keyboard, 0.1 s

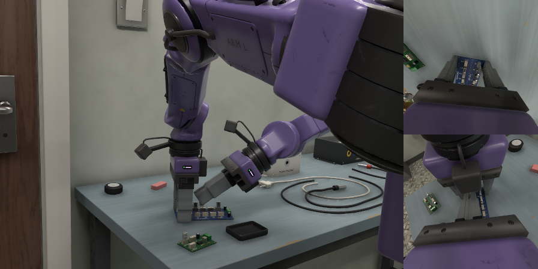R 14 278 809, -80 58 -15, -17 1 98, 3. L -27 313 809, 0 100 0, -17 0 99, 59. Camera 1125, 1 18 98, 100 -5 0

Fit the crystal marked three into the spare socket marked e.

R> d5 w5 x3 L> x10
